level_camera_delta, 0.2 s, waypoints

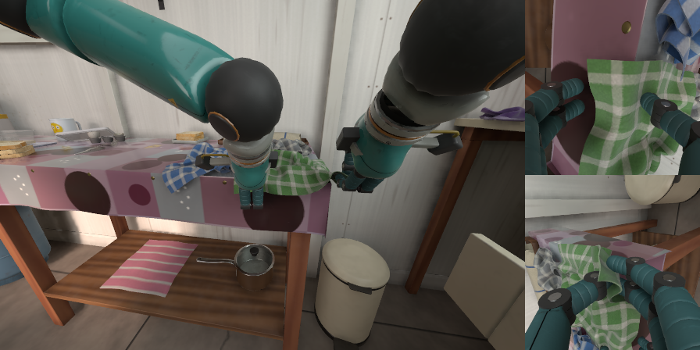R 156 112 302, 11 67 73, -9 74 -67, 0, tips 0 -3 145, 12 3 146, -12 2 147. L -21 151 353, -2 67 74, -1 -74 67, 55, tips 0 36 145, 12 -36 147, -12 -36 147. Base. Head 9 20. Camera 938, 0 35 94, 100 0 0

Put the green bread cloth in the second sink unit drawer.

Rt500532477i500475485m500473483 L496496504500507499499t500500501i500500500m500500500
